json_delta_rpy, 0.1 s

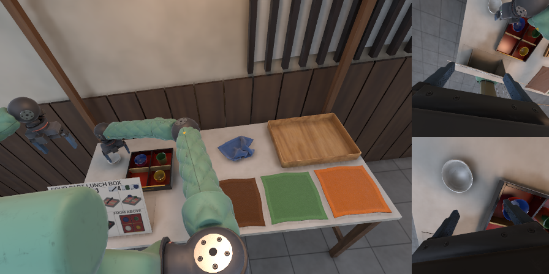R 844 224 900, -1 0 -100, 39 -92 0, 100. L 655 322 1230, 0 0 -100, 0 -100 0, 110. Base. Camera -28 -251 1878, 67 -3 -74, -16 -98 -10

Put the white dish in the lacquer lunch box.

{"right": {"position": {"x": 11.6, "y": 16.0, "z": -0.7}, "rotation": {"roll": 0.0, "pitch": 0.1, "yaw": -0.6}, "grip": 0.93}}
